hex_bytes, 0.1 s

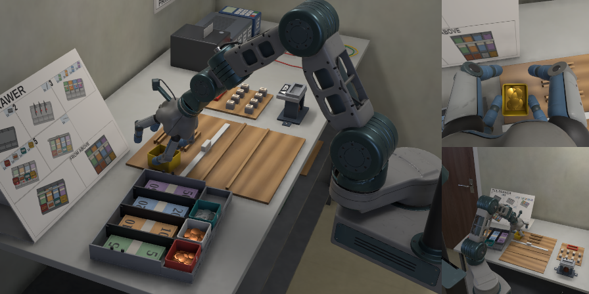R -127 841 1356, -50 81 31, 86 41 31, 79, tips 0 -47 157, 47 0 157, 0 51 158, -52 0 158. Camera 909, 2 53 85, 100 -4 0

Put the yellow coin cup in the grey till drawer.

82B7D57AC80080080099F8008008008008008008007F3800800800800
